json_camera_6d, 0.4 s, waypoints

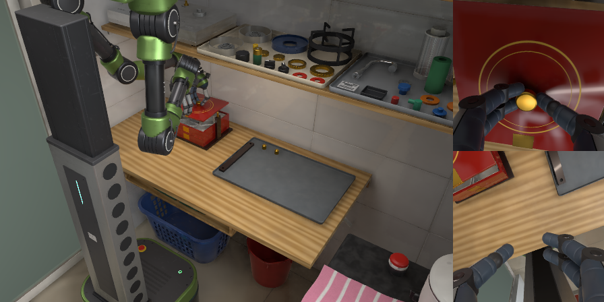R -186 -173 1739, 1 81 59, 60 47 -65, 37, tips 0 -28 145, 12 26 147, -12 26 147. L -133 -242 2039, -4 80 60, 82 37 -44, 16, tips 0 17 144, 12 -14 146, -12 -18 147. Base. Camera 1183, -1 -81 -59
{"right": {"position": [-0.186, -0.173, 1.739], "rotation": [0.798, -0.361, 0.482, 0.602, 0.469, -0.646], "gripper": 0.037, "thumb": [0.000, -0.028, 0.145], "index": [0.012, 0.026, 0.147], "middle": [-0.012, 0.026, 0.147]}, "left": {"position": [-0.133, -0.242, 2.039], "rotation": [0.572, -0.470, 0.672, 0.819, 0.372, -0.437], "gripper": 0.016, "thumb": [0.000, 0.017, 0.144], "index": [0.012, -0.014, 0.146], "middle": [-0.012, -0.018, 0.147]}, "base": [0.000, 0.000, 0.000]}

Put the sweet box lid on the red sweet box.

{"right": {"position": [-0.186, -0.172, 1.739], "rotation": [0.798, -0.362, 0.482, 0.602, 0.468, -0.647], "gripper": 0.037, "thumb": [0.000, -0.028, 0.145], "index": [0.012, 0.026, 0.147], "middle": [-0.012, 0.026, 0.147]}, "left": {"position": [-0.135, -0.234, 2.046], "rotation": [0.574, -0.472, 0.669, 0.818, 0.364, -0.445], "gripper": 0.001, "thumb": [0.000, -0.006, 0.133], "index": [0.012, 0.004, 0.138], "middle": [-0.012, 0.005, 0.136]}, "base": [0.000, 0.000, 0.000]}
